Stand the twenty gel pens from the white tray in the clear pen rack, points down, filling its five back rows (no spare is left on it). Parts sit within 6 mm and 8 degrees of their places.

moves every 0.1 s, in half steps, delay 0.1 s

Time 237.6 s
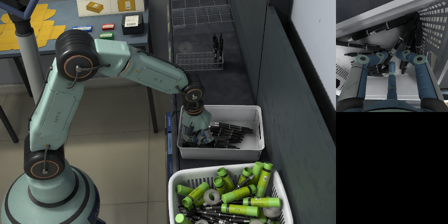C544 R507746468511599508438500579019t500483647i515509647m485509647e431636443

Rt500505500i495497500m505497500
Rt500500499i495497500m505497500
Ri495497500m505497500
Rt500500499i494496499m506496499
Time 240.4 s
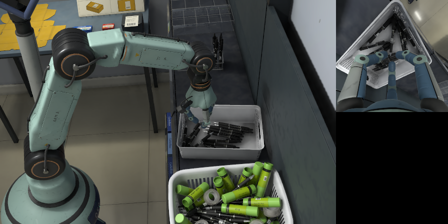C544 R508723467500600500492500600025t500479646i518510646m482510646e429635444

R507498495500608500500
R507496495500610498500
R507496495500610498500
R507496493502610498500
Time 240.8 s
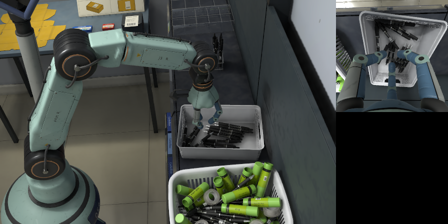C544 R510722466500600500567500574027t500478647i519511646m481511646e430635443

R507496493502608500500
R507494495500608500500
R507496495500610500500
R507496495500610498500
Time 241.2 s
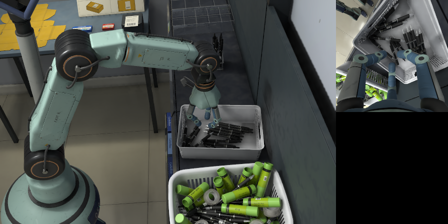C544 R511721465500600500600500501027t500478647i519511646m481511646e431636443

R507496493500608498500
R507496493500608500500
R507496495502608500500
R509496495500610498500
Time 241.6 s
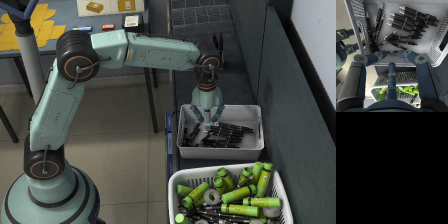C544 R513721464500600500570500428027t500478647i519511646m481511646e432636443

R507496495500608498500
R507498495500602500500
R507498495500592500500
R505498494500574500500
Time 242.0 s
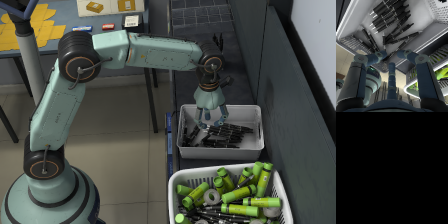C544 R514720462500600500501500400027t500478647i519511646m481511646e433637443

R502496496500552498500
R502498498500530498500
R500500500500514500500
hold
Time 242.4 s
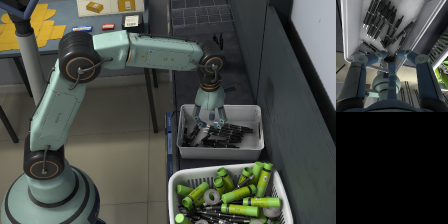C544 R515719462500600500475500403027t500478647i519511646m481511646e433637443

hold
R500500502500486500500
R498500502500472500500
R498500504500452500500
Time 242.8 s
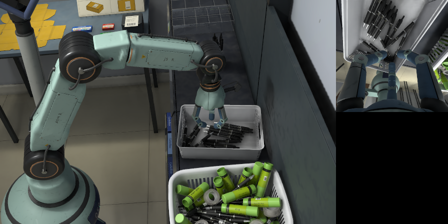C544 R515720462500600500484500401027t500478647i519511646m481511646e433637443

R495500506500432500500
R493500505500412500500
R493500505500398502500
R493500507500390502500
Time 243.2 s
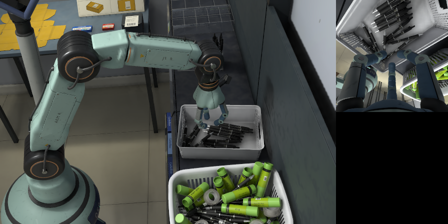C544 R513719463500600500545500411027t500478647i519511646m481511646e432636443

R493500509500390500500
R493500509500390500500
R493500507500390500500
R493500507498390502500
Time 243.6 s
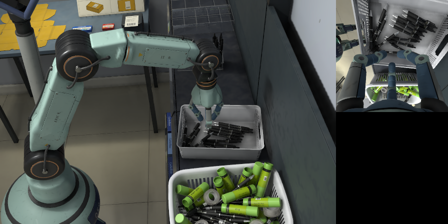C544 R512720465500600500596500472027t500478647i519511646m481511646e431635443

R493500507498390502500
R493500507500392500500
R493498507500392500500
R491498507500392502500
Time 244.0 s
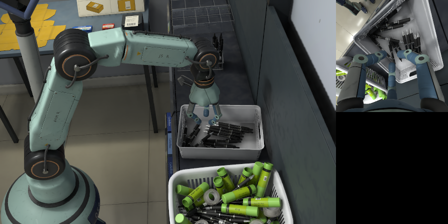C544 R510719467501600500586500551027t500478647i519511646m481511646e430635443

R493500507500390502500
R493502507500390500500
R493500507500390500500
R493500507498392502500
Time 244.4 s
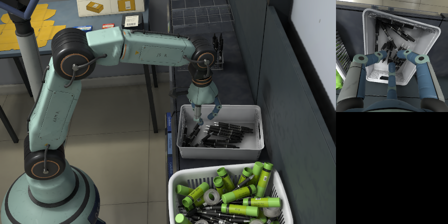C544 R509719468500600500521499598027t500478647i519511646m481511646e429634444

R493500507498392502500
R493500507500404500500
R493500505500418500500
R496500504500442500500
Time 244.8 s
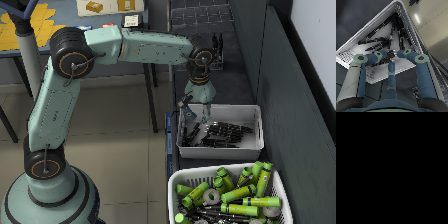C544 R507719470500600500451500587027t500478647i519511646m481511646e428634444

R498500504500464500500
R500500502500482500500
hold
hold
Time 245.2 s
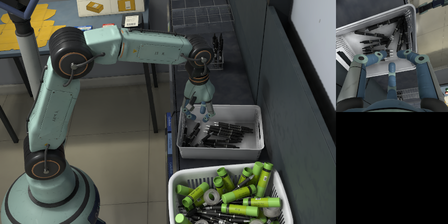C544 R507719470500600500437500578027t500478647i519511646m481511646e428634444

R504504496502500498500t500494500i505503500m494503500
R509512493503498494500t500482500i516509500m484509500
R517520488505494489500t500478500i519511500m480511500
R524528483508490485500
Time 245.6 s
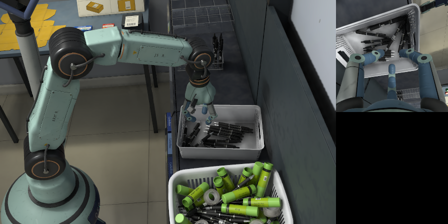C544 R509722469504600502435501576055t500463647i531517647m470517647e427634443

R528532481508490483500
R530536479506490481500m497502500
R530536479504490480500
R528534481504490480500
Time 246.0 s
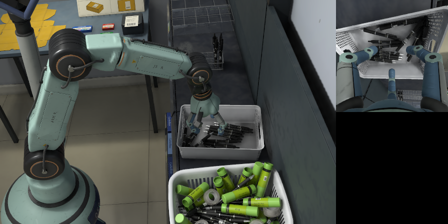C544 R516729465517598508430507571073t500455647i539522646m461522647e428634441

R528534481502490480500
R526536483500492482500
R519536488502494486500
R511534493501496492500
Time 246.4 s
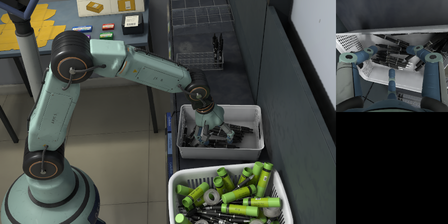C544 R522737461529595511427515567073t500455647i539522646m461522647e430635440

R504528496
R500524498
R500518500500500498500
R500514500
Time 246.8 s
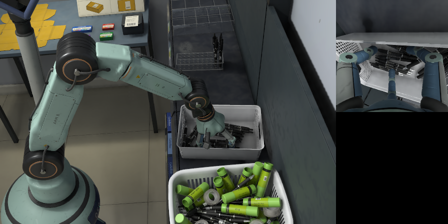C544 R523742461531595511427516566073t500455647i539522646m461522647e432636440

R500510500
R500506500
R500502502
R501500506
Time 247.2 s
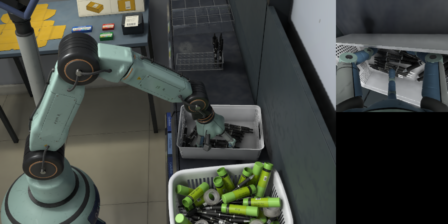C544 R523744461531594511427516566073t500455647i539522646m461522647e433636441

R506500515
R512500521
R512494521
R508488515
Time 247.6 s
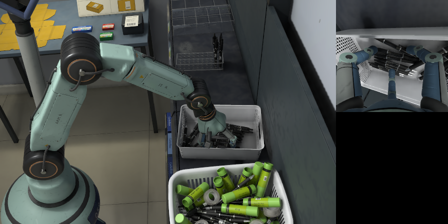C544 R525743464531595511427516566073t500455647i539522646m461522647e434637442

R503484506
R500484500
R500488498
R500496500
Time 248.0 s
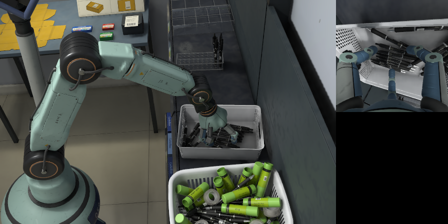C544 R525740465531594511427516566073t500455647i539522646m461522647e433637442

hold
hold
R500496500t500506500i495497500m505497500
R500488500t500512500i490494500m510494500
R500470500t500512500i490494500m510494500
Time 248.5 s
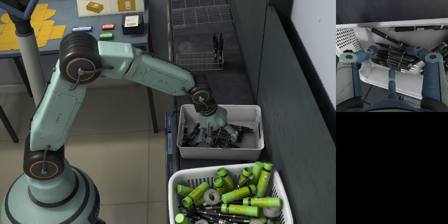C544 R525740465531594511427516566069t500458647i537521647m463521647e433636442

R500456500502506502500t500512500i490494500m511494500
R500448500506520505500t500512500i490494500m511494500
R498446498511538507500t500508500m507496500
R494458497517562510500t500504499i495497499m505497499
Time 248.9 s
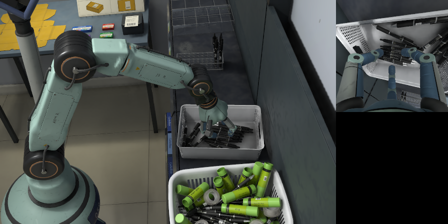C544 R525730465530595511434513574039t500473647i525514647m476514647e429634441

R492474499523582515500t500503500i496498500m504498500
R492486499526596517500t500503499i497499499m504498499
R492492499526602517500t500506498i493497497m507496497
R492494499524606517500t500501500i498499500m502499500
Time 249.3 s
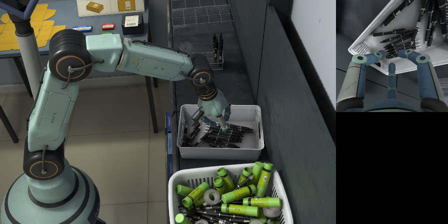C544 R523725465526596509491493599029t500478646i520512646m481511646e428634441

R492494499522606517500t500503499i495497498m504497498
R490494497522606517500t500498501i502501501m499501501
R490494497520608516500t500503499i497498499m504498499
R492494499518610516500t500498501i503501502m497502502
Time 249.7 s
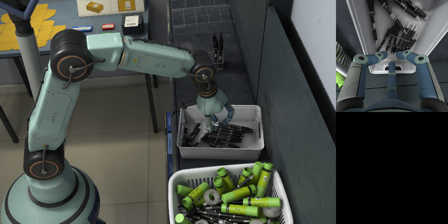C544 R521723464520598507566481573023t500480645i517510645m484509645e429634441

R492496499517608514500
R492496497515608514500
R490494497515610514500
R490494499513610513500
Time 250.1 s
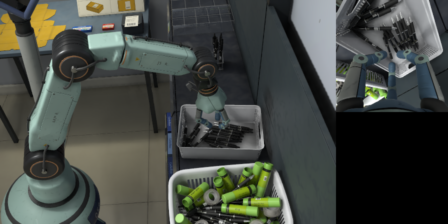C544 R519722464514599505599486500027t500478646i519511646m481511647e430635442

R492494499509610511500
R492494499507610511500
R490494497507610511500
R490494497505612511500
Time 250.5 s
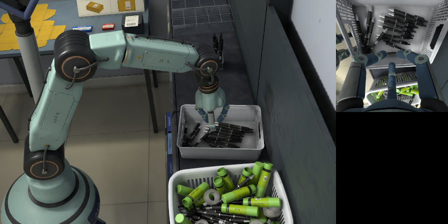C544 R517721464508600503568497427027t500478646i519511647m481511647e431635442

R492494499503610508500
R492496499501598508500
R494496499501584506500
R496496500500562504500
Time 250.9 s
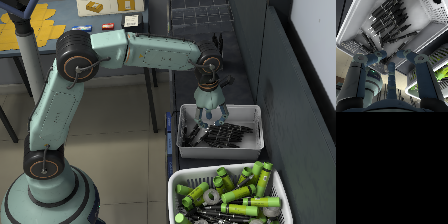C544 R515720463502600501498501400027t500478646i519511647m481511647e432636443

R496498500500538504500
R498500500500518502500
hold
hold
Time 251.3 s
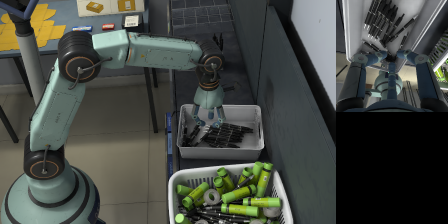C544 R514719463500600500473500404027t500478646i519511647m481511647e432636443

R500500500500488500500
R498500502500474500500
R498500504500456500500
R495500506500436500500
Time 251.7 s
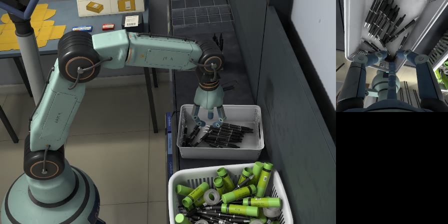C544 R514719463500600500486500401027t500478646i519511647m481511647e432636443

R493500507500416500500
R493500507498402500500
R493500507498398500500
R493500507500396502500
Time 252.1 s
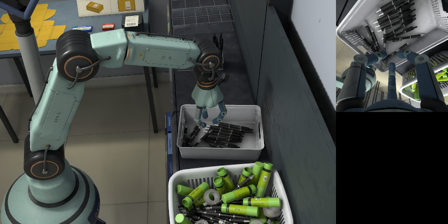C544 R512719465500600500549500413027t500478646i519511647m481511647e431636443

R493500507500396502500
R493500507500396502500
R493500507500394500500
R493500507500394500500
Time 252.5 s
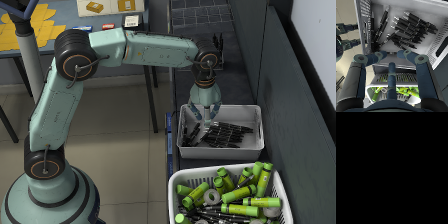C544 R511719466500600500596500473027t500478646i519511647m481511647e430635443

R493500507500396502500
R493500507500396502500
R493500509500396500500
R493500509500396500500
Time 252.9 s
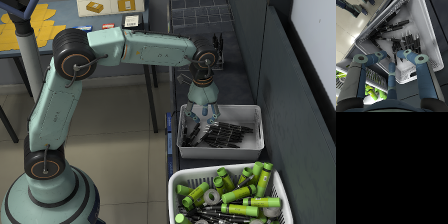C544 R509719468500600500587500549027t500478646i519511647m481511647e429635444

R493500507498396502500
R493500507498394502500
R493500507500394500500
R493500507500396500500
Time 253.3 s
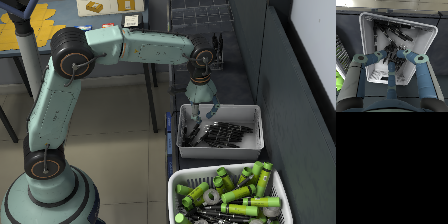C544 R508719470500600500526500596027t500478646i519511647m481511647e428634444

R493500507500396500500
R493500507500398502500
R493500507500410502500
R495500506500426500500
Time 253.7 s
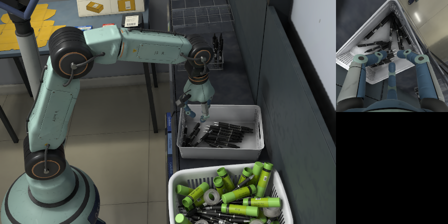C544 R506719471500600500452500588027t500478646i519511647m481511647e427634444

R498498504500446500500
R498498502500466500500
R498500502500484500500
R500500500
